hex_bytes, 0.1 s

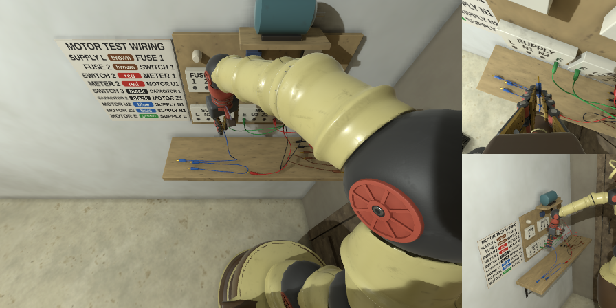R -32 511 501, -4 96 27, 93 -6 37, 11. Base. Camera 742, 0 81 59, 100 0 0

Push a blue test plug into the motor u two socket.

80191C7BF7EA82F8D4FF0800800800
